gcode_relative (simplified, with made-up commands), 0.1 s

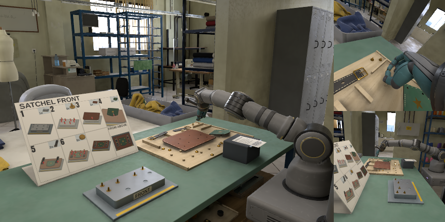R 682 -210 62, 35 0 -94, 18 -98 7, 0, tips 15 32 90, 16 46 91, 6 37 57. Base. Camera -163 855 450, 70 -68 -24, -70 -72 -1

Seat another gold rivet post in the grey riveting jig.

G91 G1 X-9.0 Y21.1 Z1.8 A0.0 B0.0 C1.7 S0.0
